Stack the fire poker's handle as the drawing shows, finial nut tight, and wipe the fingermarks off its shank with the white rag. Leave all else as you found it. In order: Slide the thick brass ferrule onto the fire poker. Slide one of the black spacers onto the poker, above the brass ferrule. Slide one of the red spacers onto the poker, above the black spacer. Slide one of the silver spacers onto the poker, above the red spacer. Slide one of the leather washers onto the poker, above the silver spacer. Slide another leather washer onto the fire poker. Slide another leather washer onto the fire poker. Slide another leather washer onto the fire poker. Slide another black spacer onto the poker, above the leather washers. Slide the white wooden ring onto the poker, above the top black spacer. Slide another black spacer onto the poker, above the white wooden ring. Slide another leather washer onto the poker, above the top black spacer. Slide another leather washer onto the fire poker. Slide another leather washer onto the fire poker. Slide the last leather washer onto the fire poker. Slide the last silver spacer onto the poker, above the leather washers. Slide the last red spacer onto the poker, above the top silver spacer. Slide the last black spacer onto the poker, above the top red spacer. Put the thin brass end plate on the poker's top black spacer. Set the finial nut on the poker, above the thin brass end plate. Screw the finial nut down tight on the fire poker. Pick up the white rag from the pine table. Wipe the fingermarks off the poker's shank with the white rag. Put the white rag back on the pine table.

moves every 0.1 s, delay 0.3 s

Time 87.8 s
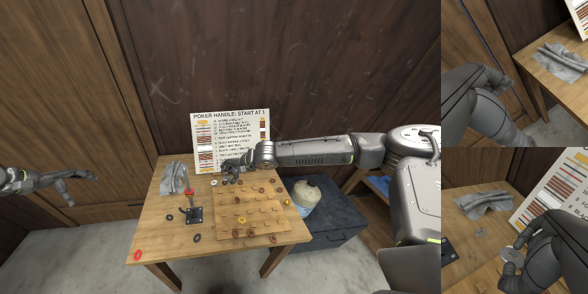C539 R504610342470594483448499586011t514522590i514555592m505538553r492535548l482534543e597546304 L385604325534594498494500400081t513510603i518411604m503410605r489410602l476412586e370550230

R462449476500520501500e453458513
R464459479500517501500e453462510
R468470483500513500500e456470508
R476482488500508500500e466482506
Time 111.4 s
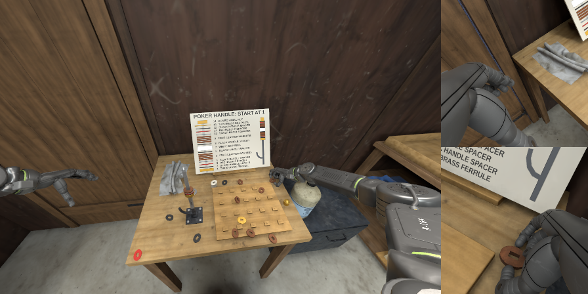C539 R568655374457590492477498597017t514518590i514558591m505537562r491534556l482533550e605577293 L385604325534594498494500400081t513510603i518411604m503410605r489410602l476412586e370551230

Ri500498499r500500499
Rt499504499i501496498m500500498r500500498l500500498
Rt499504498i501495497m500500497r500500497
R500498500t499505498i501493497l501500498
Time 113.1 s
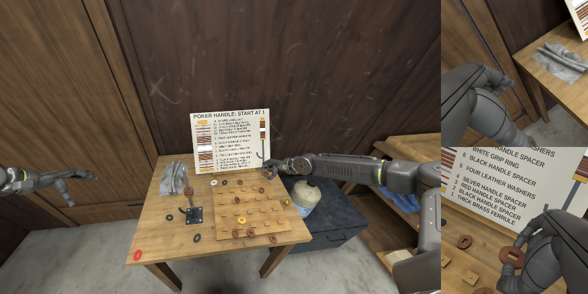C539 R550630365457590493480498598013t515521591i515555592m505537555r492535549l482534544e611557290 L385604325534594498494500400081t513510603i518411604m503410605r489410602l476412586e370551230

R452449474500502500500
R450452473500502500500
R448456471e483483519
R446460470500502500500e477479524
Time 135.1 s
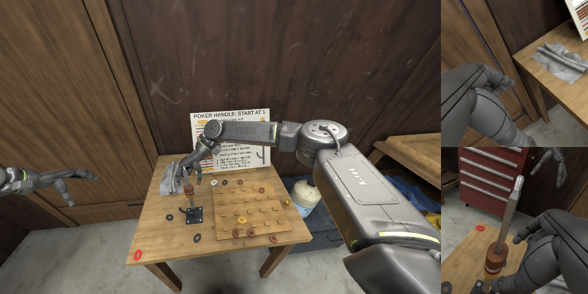C539 R473604333499590457401494491038t513505605i512574606m505537557r492534550l482534545e560553320 L386604325534594498494500400081t513510603i518411604m503410605r489410602l476412586e371551229

R561518514500514494500r500500502e544499489
R565520512500515494500e548499485
R567521512500515494500l501500501e546499483
R567522511500515494500
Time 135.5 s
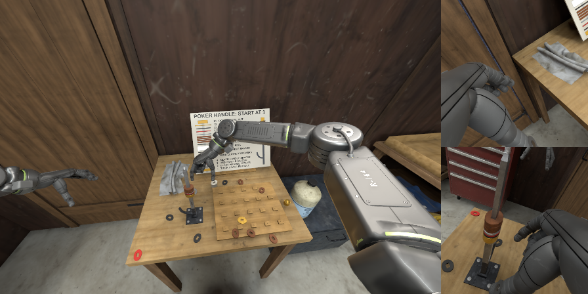C539 R486607340498591458400498501043t513501605i513577606m505537562r492534554l482533549e567554319 L386604325534594498494500400081t513510603i518411604m503410605r489410602l476412586e371551229

R567521511500515493500
R567522511500515493500
R564520510501515493500e534502480
R547515507e524501485
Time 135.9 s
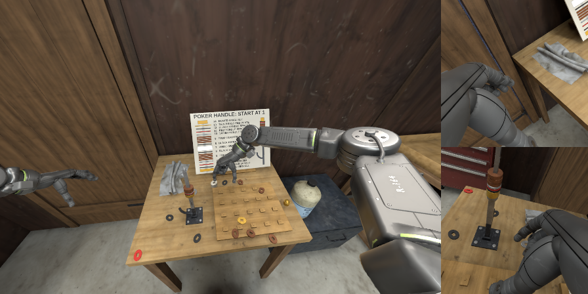C539 R506615344497591458402505518043t513501605i513577606m505537562r492534555l482533550e583554313 L385604325534594498494500400081t513510603i518411604m503410605r489410602l476412586e370551229

R527508504501506497500e512500492
Re503501497
hold
hold
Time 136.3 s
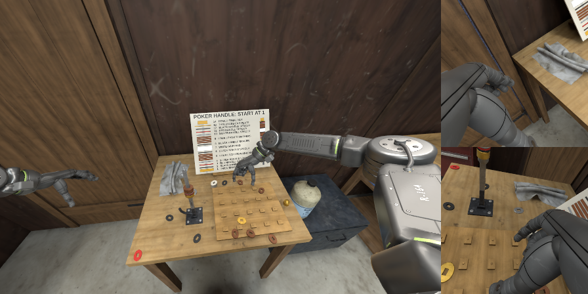C539 R524621347496591459406511533043t513501605i513577606m505537562r492534555l482533550e594555307 L385604325534594498494500400081t513510603i518411604m503410605r489410602l476412586e370551230

hold
hold
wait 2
R499499499
hold
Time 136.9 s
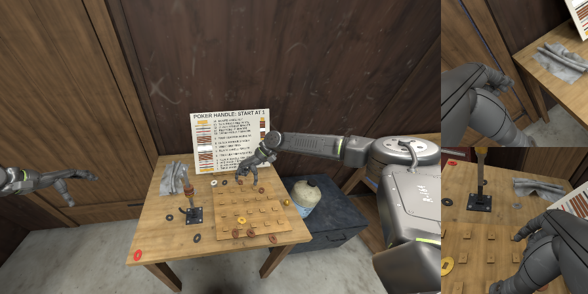C539 R526621347497591460407512534043t513501605i513577606m505537562r492534555l482533550e595555306 L385604325534594498494500400081t513510603i518411604m503410605r489410602l476412586e370551229

hold
hold
R501500499
hold
hold
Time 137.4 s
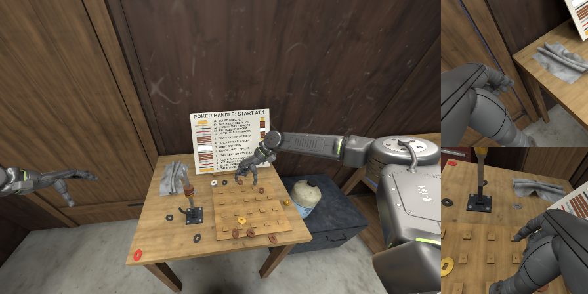C539 R526621347497591460407512534043t513501605i513577606m505537562r492534555l482533550e595555306 L385604325534594498494500400081t513510603i518411604m503410605r489410602l476412586e370551229

Ri500501500
Rt500498500i500504500
Rt500493500i500508500
Rt500490499i500510498
Rt500491498i500508498
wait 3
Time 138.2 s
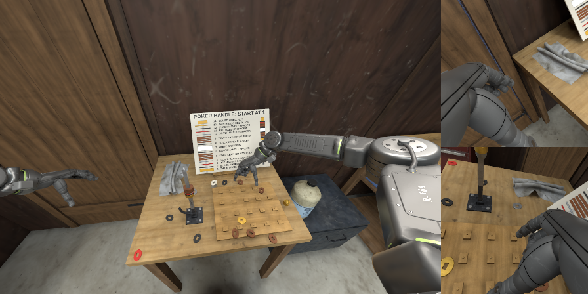C539 R526621347497591460407512534056t513493604i512586605m505537562r492534555l482533550e595555306 L385604325534594498494500400081t513510603i518411604m503410605r489410602l476412586e370551229

hold
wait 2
R521506503500505498500t500503501i500495501
R542513507500510496500t500509499i500490499e517501488
R559519510500514495500t500510497i500491498e521502484
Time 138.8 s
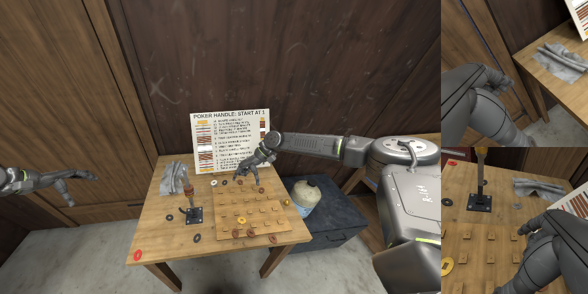C539 R526621347497591460407512534061t513490603i512589604m505537562r492534555l482533550e595555306 L385604325534594498494500400081t513510603i518411604m503410605r489410602l476412586e370551229

R564521510500515494500t500509495i500493495
R561524509500514494500t500505501i500496501l500500499
R554526507500512494500t500501499i500499498l499500500
R541528504501509496500t499500498l499500500
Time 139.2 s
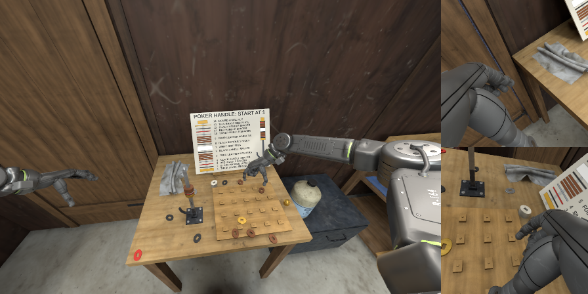C539 R538625350496591460411515543046t513499601i512579603m505537562r492534555l482533550e599555303 L385604325534594498494500400081t513510603i518411604m503410605r489410602l476412586e370551229

R528528501501507497500t498500497l500500501
R516524499t500500499l501500500
R508518498
R503511498t501500500
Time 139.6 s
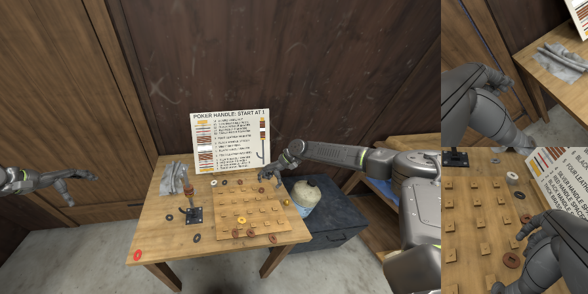C539 R554634352496592460418519554042t512502600i513576600m505537562r492534555l481533550e604558298 L385604325534594498494500400081t513510603i518411604m503410605r489410602l476412586e370551230

hold
hold
hold
hold
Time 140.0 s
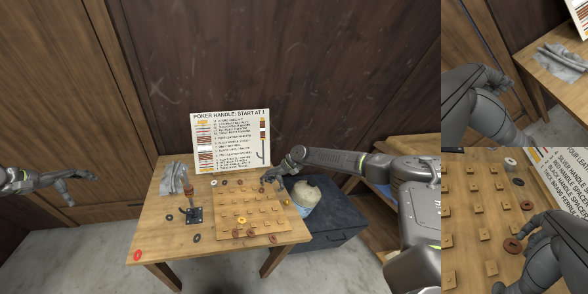C539 R557640352496592461420520556042t513502599i513577600m505537562r492534555l482533550e605560297 L385604325534594498494500400081t513510603i518411604m503410605r489410602l476412586e370551230

R500504499
R500509499
R499516499500500499500
R499519499
R499518499500499499500
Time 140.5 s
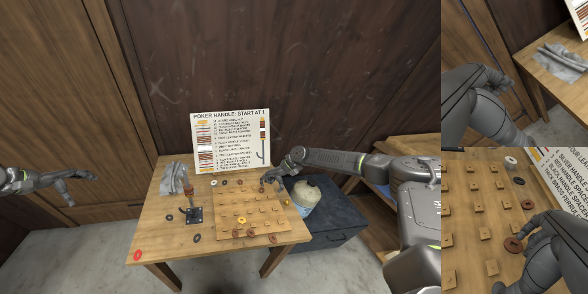C539 R557640352496592461420520556042t513502599i513577600m505537562r492534555l482533550e605561298 L385604325534594498494500400081t513510603i518411604m503410605r489410602l476412586e370551230

R501513499e493505506
R504508500
R507503500
R510501500
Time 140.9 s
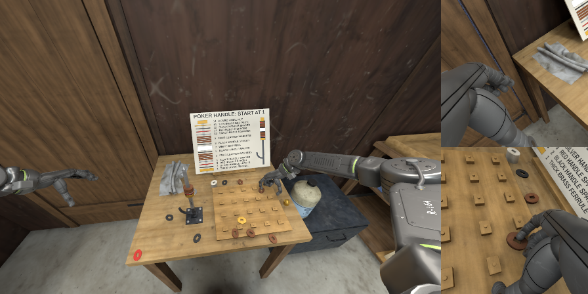C539 R557646352497592461420521556042t513502599i513577600m505537562r492534555l482533550e603563299 L385604325534594498494500400081t513510603i518411604m503410605r489410602l476412586e370551230

R512500501
R510496501
R507492500
R503489499
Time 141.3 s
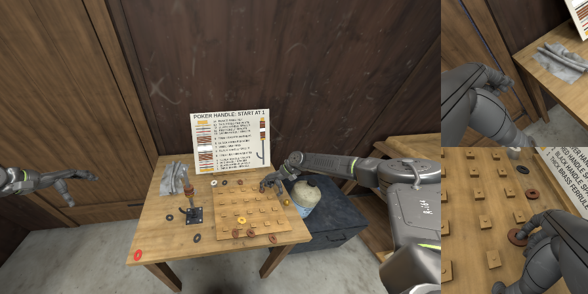C539 R559648352497592461420521556042t513502599i513577600m505537562r492534555l482533550e603564299 L385604325534594498494500400081t513510603i518411604m503410605r489410602l476412586e370551230

R501488499
R500491501500501502500
R498495503501501504500
R495498508501501509500
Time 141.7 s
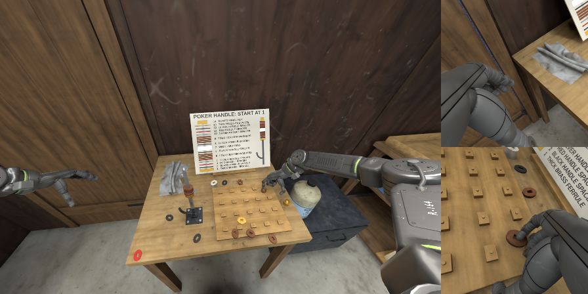C539 R561646352497592461420521556042t513502599i513577600m505537562r492534555l482533550e603563298 L385604325534594498494500400081t513510603i518411604m503410605r489410602l476412586e370551230

R492499512502500513500
R490499515503500516500
R490500516504501516500
R491500513503501513500e491520503
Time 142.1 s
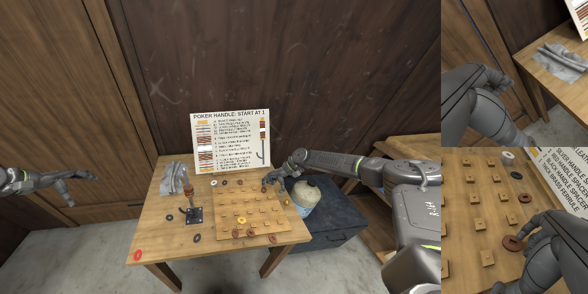C539 R559644354491592461419516557042t513502599i513577600m505537562r492534555l482533550e604564298 L385604325534594498494500400081t513510603i518411604m503410605r489410602l476412586e370551230

R494500510502501510500e492517502
Re495512501
hold
hold
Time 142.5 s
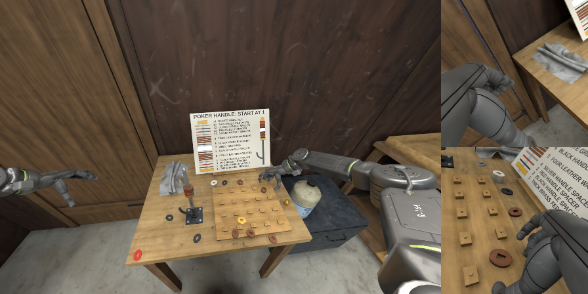C539 R556644359477590464418501557042t513502599i513577600m505537562r492534555l482533550e601569299 L385604325534594498494500400081t513510603i518411604m503410605r489410602l476412586e370551229

R500499499
R500499499
hold
Rt500502497i500497497
R499501498500501500500t500507492i500492492
R498503498t501511492i501488492
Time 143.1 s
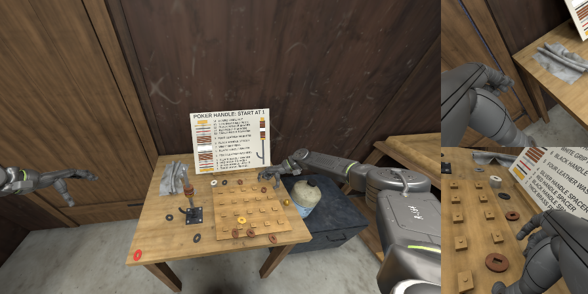C539 R555644360473590465418498557042t513502599i513577600m505537562r492534555l482533550e600572300 L385604325534594498494500400081t513510603i518411604m503410605r489410602l476412586e370551229

R497505497501502500500t500501500i500499500
R497507497t500504499i500497499m500500498r500500498l500500498e500508497
R497507497501502500500t500502498i500499498m500499500r500501500l500501500
R498506497t500501497i500499497r500500501l500500501
R498505497t500502498i500498499m500500501r500500501l500500501
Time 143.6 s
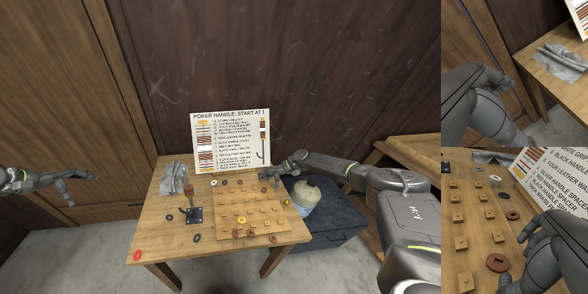C539 R555644360473590465419498558029t513511592i513567593m505537562r492534555l482533550e600572299 L385604325534594498494500400081t513510603i518411604m503410605r489410602l476412586e370551229

R499504497
R498505497t500505499i501494499m500500498r500500498l500500498
R498506496t501500500i500499500m500500501r500500499l501500500
R497508496t500503500i500497500m500500499l500500499
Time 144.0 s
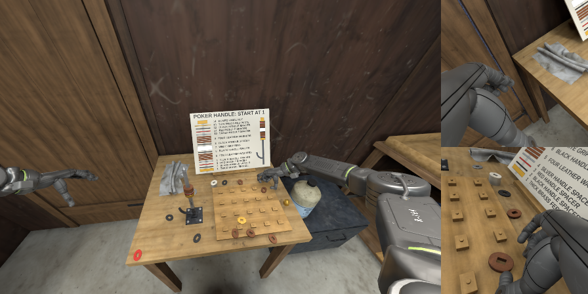C539 R554647359472590466420498560027t513512591i513566591m505536562r492534556l482533550e601574298 L385604325534594498494500400081t513510603i518411604m503410605r489410602l476412586e370551230

R497510495t500499500i500502500m500500501r500500501l500500501
R497510495
R497509495t500499500i500502500e498510498
R498507496
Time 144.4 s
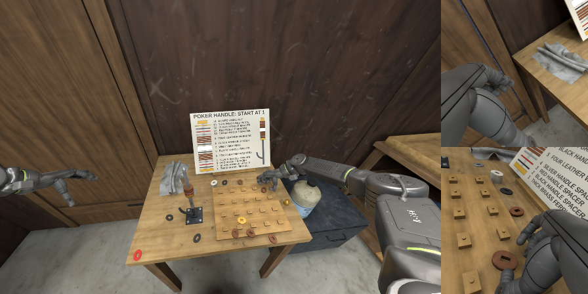C539 R553649359472590466420498560022t513515590i514563591m505536562r492534555l482533549e600575298 L385604325534594498494500400081t513510603i518411604m503410605r489410602l476412586e370551230

hold
R500502498
hold
hold
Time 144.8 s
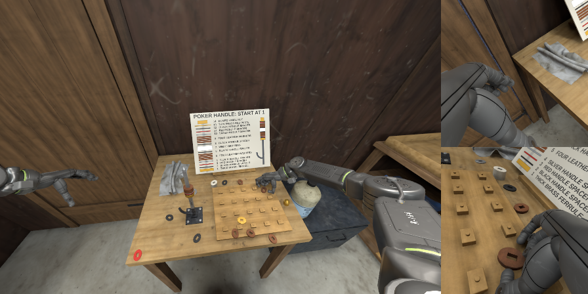C539 R552652357472590466420498560023t513514590i514564591m505536562r492534555l482533550e600578298 L385604325534594498494500400081t513510603i518411604m503410605r489410602l476412586e370551230

Rt500502501i500498501
Rt500504501i500495501
Ri500495500
Ri501495500
Rt500503500i501495500
Ri501495500
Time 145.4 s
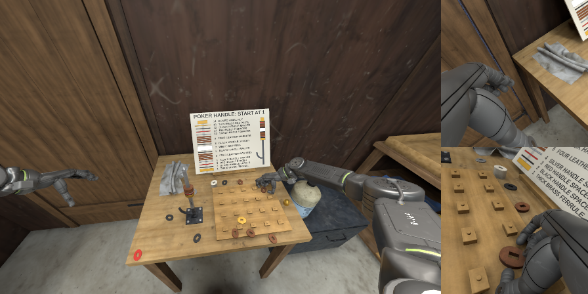C539 R552652357473590466420498560021t513515590i514562592m505536562r492534555l482533550e600578298 L385604325534594498494500400081t513510603i518411604m503410605r489410602l476412586e370551230

Rt500504500i500495500
Ri500495500
Rt499501500i500498499
Rt500503499i501496498m500500498r500500498l500500499
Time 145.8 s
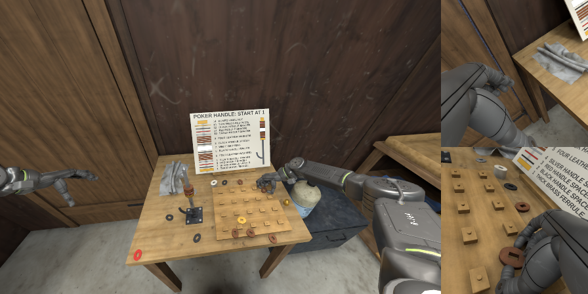C539 R552652357473590466420498560015t514518590i515556592m505536562r492534555l482533550e600578298 L385604325534594498494500400081t513510603i518411604m503410605r489410602l476412586e370551230

Rt499505498i501494496m500500497l501500498
R500498499i501494497r500500497
R499495499t499506498i501492497m500500497l501500498
R496487499500501501500r500500498l500500498
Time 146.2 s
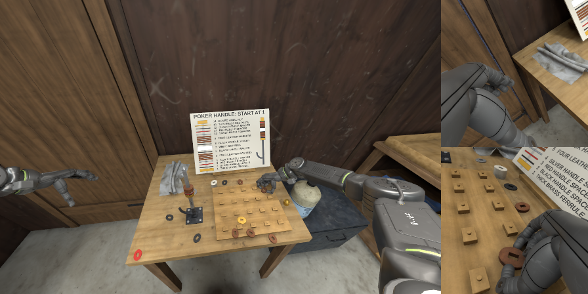C539 R552652357472590466420498560013t515519590i515554592m505536562r492534555l482533550e600578298 L385604325534594498494500400081t513510603i518411604m503410605r489410602l476412586e370551230

R492478500500503500500t500503499i501494498m500500497r500500498l500500498
R482468500500507500500t500501499i501495498r500500498l500500498
R472461501500510500500r500501498l500501499
R462456501500513501500i501494498l500501499
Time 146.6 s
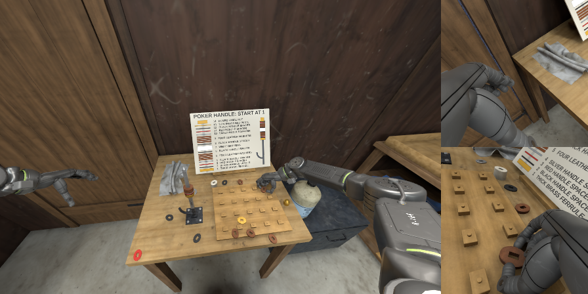C539 R551651357472590466420498560012t514521591i514555592m505537558r492534552l483533547e601578297 L385604325534594498494500400081t513510603i518411604m503410605r489410602l476412586e370551229

R454453501500515501500t499502499m500501499e504472504
R450451501500517501500t499503498i501493497r500501499l500501499
R448450501500518501500t499504498m500501498
R448449500500518501500t500504498i501492497r500501498l500501498
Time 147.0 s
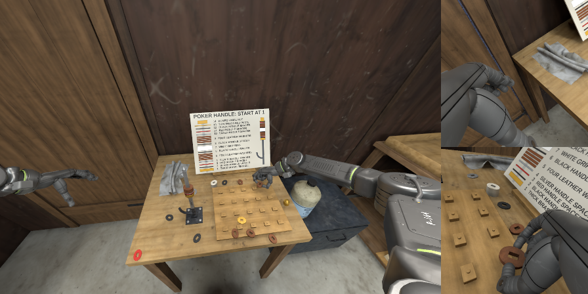C539 R544640358470590469426498567013t514521591i515555592m505536556r492534550l482534545e604572296 L385604325534594498494500400081t513510603i518411604m503410605r489410602l476412586e370551230

R448449498500518501500t500505498m500500498
R450450492500518501500
R453451484500518501500
R456452474499518501500
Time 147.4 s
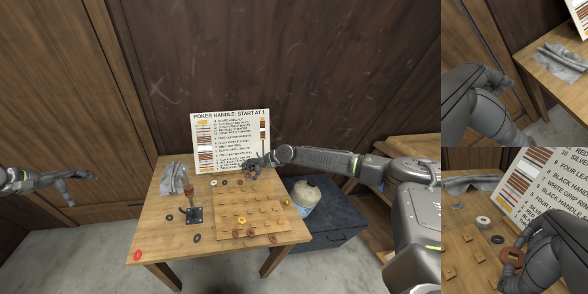C539 R528625359464590475440498580013t514521591i514555592m505538554r492535549l482535544e604561299 L385604325534594498494500400081t513510603i518411604m503410605r489410602l476412586e370551230

R458453466500519501500
R460453462500519501500e487478507
R461454460501519502500
R461453459501519502500
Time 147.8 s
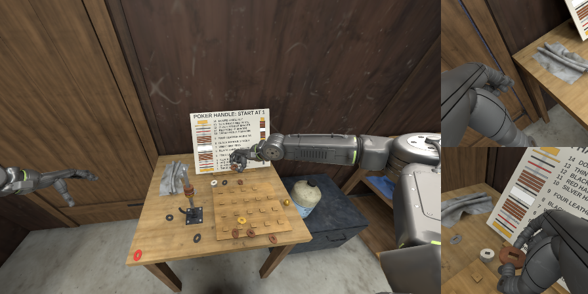C539 R512609355460590482456498590013t514521591i514555592m505538553r492536548l482535543e600549302 L385604325534594498494500400081t513510603i518411604m503410605r489410602l476412586e370551229

R461454458500519501500
R461457459500518501500
R461460461500516501500e453467517
R463469468500513501500
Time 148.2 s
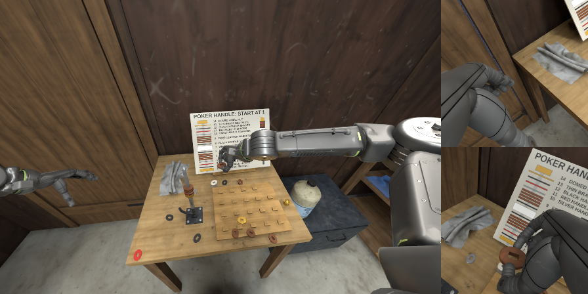C539 R499595343457590491476498597013t514521591i514555592m505538553r492536548l482535543e595542305 L385604325534594498494500400081t513510603i518411604m503410605r489410602l476412586e370551230

R467477475500510500500e454470511
R475487485e464476506
R483493492e474481502
R491498496
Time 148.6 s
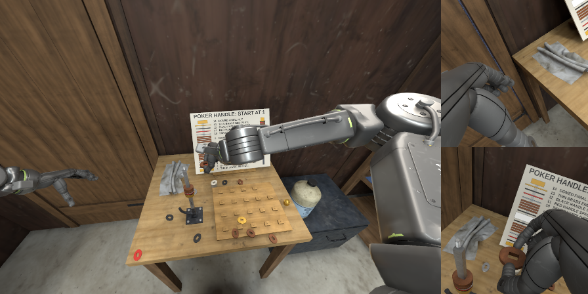C539 R486582332455589500494497600013t514521591i514555592m505538553r492536548l482535543e582533310 L385604325534594498494500400081t513510603i518411604m503410605r489410602l476412586e371551230

Rt499503498i501494497
Rt500501499i501496498m500500501l500499501
Rm500500502r500500502
Ri501495498m500500503l501499502
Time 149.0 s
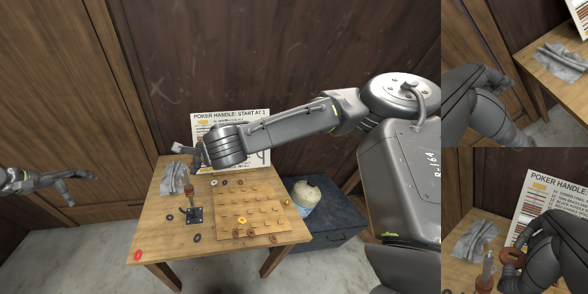C539 R479579328456590502499498600013t514521591i514555592m505538553r492536548l482535543e573526312 L386604325534594498494500400081t513510603i518411604m503410605r489410602l476412586e371551230

Rr500499502
hold
R500499499499500500500
R497499500
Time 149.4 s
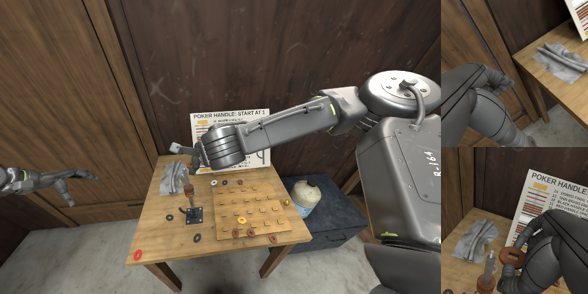C539 R478579328456590502499498600013t514521591i515555592m505537555r492536549l482534544e572526312 L385604325534594498494500400081t513510603i518411604m503410605r489410602l476412586e371551230

R493499500498500500500
R489499500497500500500
R487500499497500500500
R487500500497501501500
